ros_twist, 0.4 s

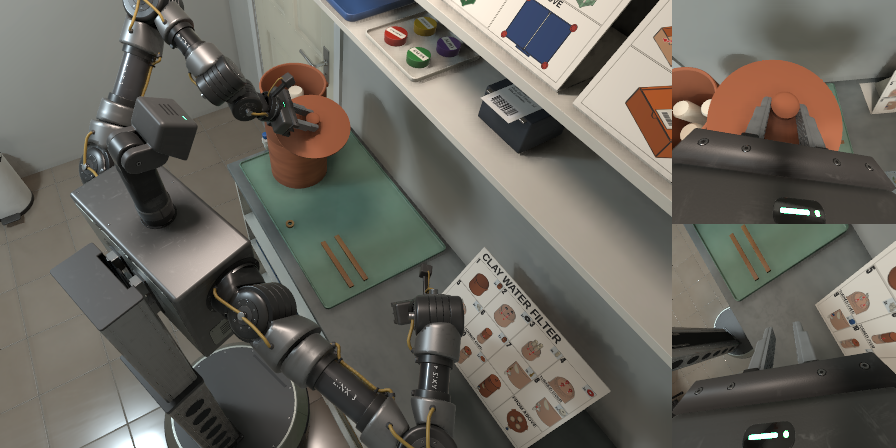R 367 -411 258, 30 40 -87, 81 -59 0, 26. L 523 60 447, 74 -28 -61, -50 -84 -22, 35. Base. Camera -137 -631 1317, 43 39 -81, 68 -73 1

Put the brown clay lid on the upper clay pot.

right_twist: {linear: {x: 0.000, y: 0.000, z: 0.000}, angular: {x: 0.00, y: 0.00, z: 0.00}}
right_gripper: {position: 0.026}
left_twist: {linear: {x: -0.011, y: 0.248, z: 0.005}, angular: {x: -0.33, y: 0.02, z: 1.45}}
left_gripper: {position: 0.001}
cmd_vel: {linear: {x: 0.000, y: 0.000}, angular: {z: 0.000}}
